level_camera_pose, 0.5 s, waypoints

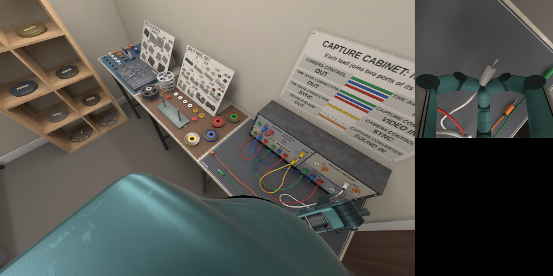R 469 699 56, 14 97 -21, -67 -7 -74, 4, tips 0 -15 136, 10 5 135, -4 3 135. Base. Camera 1614, 0 84 55, 100 0 0
R617675264514597479433493426004t500500500i500500500m500500500 B500500500

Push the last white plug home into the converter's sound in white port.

R624671269551580467501461408000t500505497i494497496m506497496
